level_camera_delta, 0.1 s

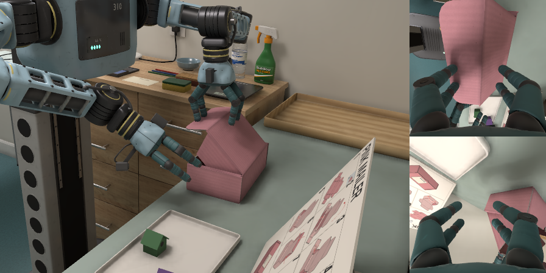R -14 409 793, 82 56 -10, -15 38 91, 52, tips 18 -34 131, 19 34 131, -19 34 131, -19 -34 131. L 49 346 951, 9 100 -3, 92 -9 -39, 69, tips 18 43 131, 19 -43 131, -19 -43 131, -19 43 131. Base. Camera 1313, 2 39 92, 100 -5 0

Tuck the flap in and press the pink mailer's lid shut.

R515502507485484530501i500501500r500499500 L500500500500500500501t500501500i500500500m500500500r500500500 B500500500
